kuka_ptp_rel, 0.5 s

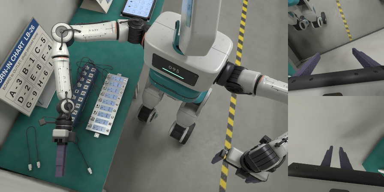R joints 104 50 -121 93 -25 -11 33, 707 -184 238, 84 48 -25, -18 -18 -97, 25. L joints -10 117 24 112 119 -90 30, 363 376 259, 0 0 -100, 0 100 0, 128. Torso joints 339. Base. Camera 646 137 1183, -37 -20 -91, -51 86 2

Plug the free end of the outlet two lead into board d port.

R: PTP_REL {A1 -17.46, A2 3.77, A3 22.68, A4 -4.17, A5 -27.29, A6 21.44, A7 -19.41}
L: PTP_REL {A1 0.01, A2 -0.04, A3 -0.19, A4 0.16, A5 -0.10, A6 0.21, A7 0.04}
SET_torso({t1 1.4})
